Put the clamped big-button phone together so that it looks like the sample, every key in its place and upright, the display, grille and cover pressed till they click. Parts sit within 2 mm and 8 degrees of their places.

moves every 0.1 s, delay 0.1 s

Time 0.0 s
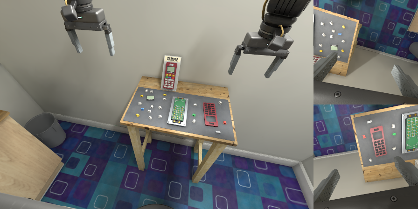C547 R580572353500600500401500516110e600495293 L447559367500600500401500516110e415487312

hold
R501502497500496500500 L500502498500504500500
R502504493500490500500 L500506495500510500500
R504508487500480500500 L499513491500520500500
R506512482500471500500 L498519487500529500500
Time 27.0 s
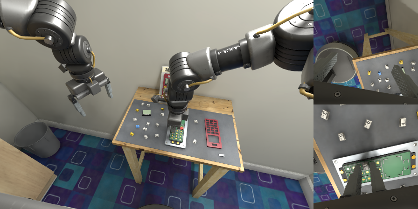C547 R518626333500600500522500597018e567523314 L444598340500600500564500577110e393505315

hold
R500497499
R501493499500501500500
R503489499500507500500
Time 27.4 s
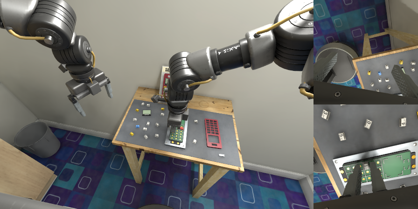C547 R518625332500600500523500597018e567522314 L444598340500600500564500577110e393505315

R506488497500514500500
R510492494500525500500
R514496493500534500500
R517499491500542500500
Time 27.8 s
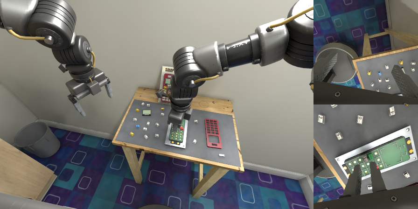C547 R521622331500600500546500589018e571521314 L444598341500600500564500577110e393505316

R519500490500546500500e523505499
R520500489500549500500e524505498
R520500489500549500500e523506498
R520502489500549500500e523507498
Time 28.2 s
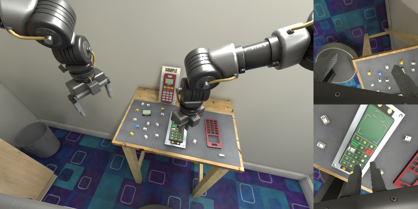C547 R529622327500600500590500544018e580523313 L444598340500600500564500577110e393505315

R519505489500549500500
R518508491500545500500
R515511492500540500500
R513514493499531500500
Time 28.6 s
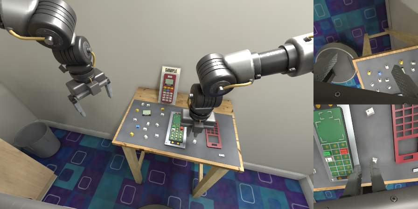C547 R537625323500600501597500475018e590529312 L444599340500600500564500577110e393505316

R510516494499524500500
R506512496500516500500
R504506498500510500500
hold
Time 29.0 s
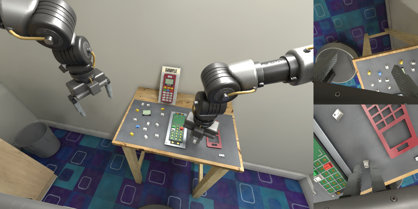C547 R540630321500600500587500451018e594533312 L444599340500600500564500577110e393505316

hold
R500500500
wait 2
R500503500500501499500
R500505500500502499500
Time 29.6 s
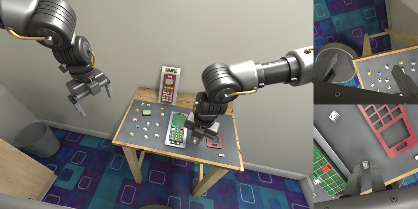C547 R540630321500600500587500450018e594534313 L444598340500600500564500577110e393505316

R500506500500502500500
R500504500
hold
R500501500501500500491
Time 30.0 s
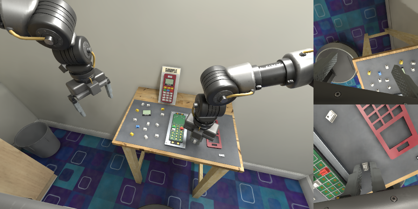C547 R540632321500600500586500448018e593535313 L444599340500600500564500577110e393505316

hold
R500500500500500500500
R500500500
R500500500500500500497
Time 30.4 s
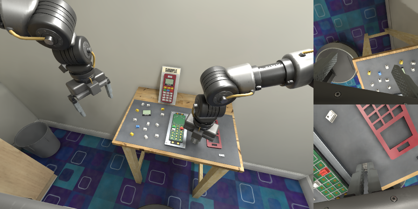C547 R540632321500600500586500448009e593535313 L444599340500600500564500577110e393505316

hold
hold
R500496500
R499492500500501500500
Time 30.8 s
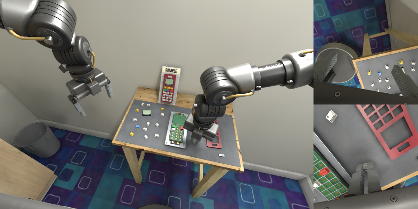C547 R540632321500600500586500448008e593535313 L444599340500600500564500577110e393505316

R496483501500507500500e496485498
R491476502500515500500
R483479503500526500500
R477488505500536500500
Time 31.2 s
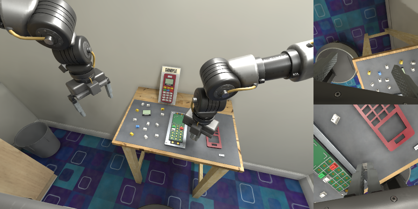C547 R536624322500600501574500432008e591529313 L444598341500600500564500577110e393505316

R471497507500544500500
R469500507499549500500e468496506
R470500506500547500500e468493504
R473499506500542500500e473497503
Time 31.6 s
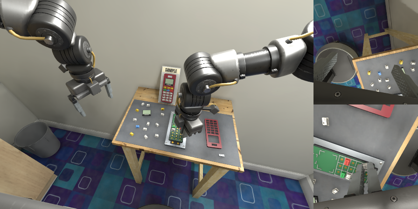C547 R525623325500600500519500402008e579528315 L444598340500600500564500577110e393505315

R479501504500533500500e481507504
R485502504500525500500e486507503
R490503503501516500500
R493504501501510500500
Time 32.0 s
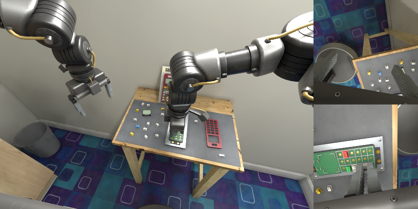C547 R517623326500600500482500402008e572530316 L444598340500600500564500577110e393505315

R497504500
R499506500
R501505500500500501500
R500504500
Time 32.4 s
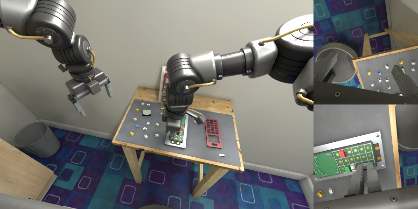C547 R517625326500600500478500402008e572532316 L444598340500600500564500577110e393505315

hold
R500501500
hold
hold
hold
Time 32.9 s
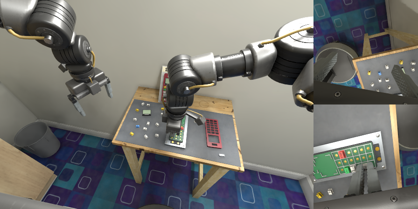C547 R517626326500600500478500402008e572533316 L444598340500600500564500577110e393505315

R500500499500500500510
hold
R500500500
hold
R500499500
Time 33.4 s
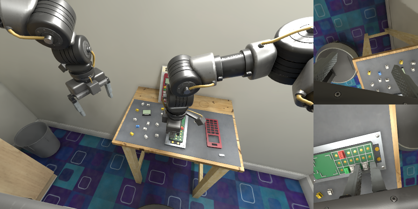C547 R517626326500600500478500402018e572533316 L444598340500600500564500577110e393505315

R500496500
R505491503500499500500
R512487508500497500500
R524489516500493500500
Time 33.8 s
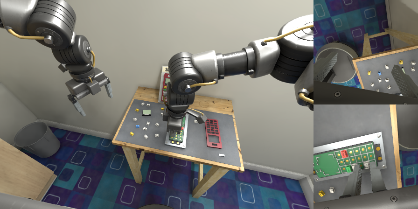C547 R519623328500600500480500402018e574531316 L444598340500600500564500577110e393505315

R536494525500490500500
R544501530500488500500
R545507531499488500500
R541512528500489499500
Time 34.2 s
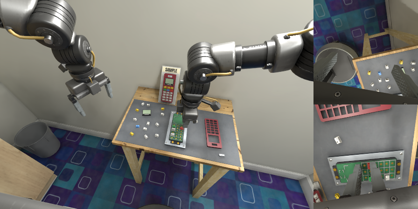C547 R534623339500600500495500400018e585530314 L444598340500600500564500577110e393505315

R532517523500491500500e515506498
R523517516501493500500
R515512510501495500500
R508506505
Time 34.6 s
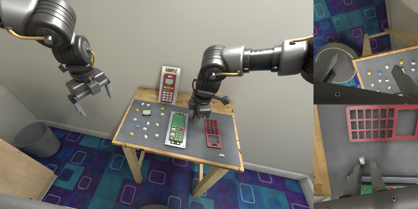C547 R545629346500600500506500400018e590533313 L444598340500600500564500577110e393505315

R504502502
hold
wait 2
R500502500
R500505500
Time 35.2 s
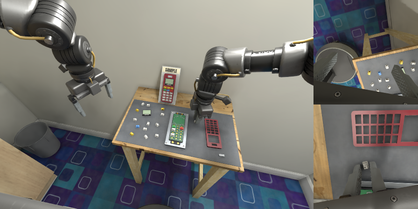C547 R546630346500600500506500400018e590533313 L444598340500600500564500577110e393505316

R500506500
R500504500500499500500
R500502500
R500501500
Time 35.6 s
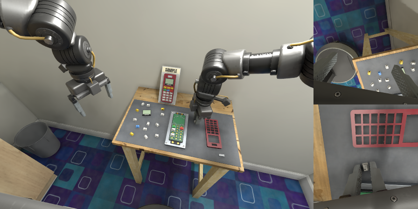C547 R546632346500600500507500400018e590534314 L444598340500600500564500577110e393505315

hold
R500500500500500500491
hold
hold
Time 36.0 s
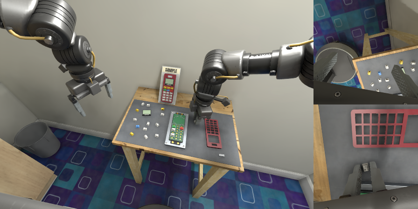C547 R546632347500600500507500400009e590535314 L444598340500600500564500577110e393505315

R500500500500500500497
hold
hold
R500499500
R500496500
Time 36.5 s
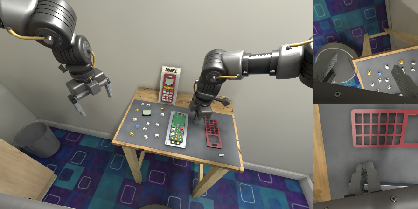C547 R546632347500600500507500400008e590535314 L444598340500600500564500577110e393505315

R499491499
R494483495500502500500
R487476490500504500500
R478480482500506500500
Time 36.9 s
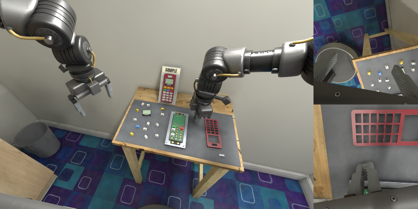C547 R544627345500600500505500400008e590531313 L444598340500600500564500577110e393505315

R470488476500508500500
R462496470499510500500
R460499469499511500500
R462501470499511500500e473501505
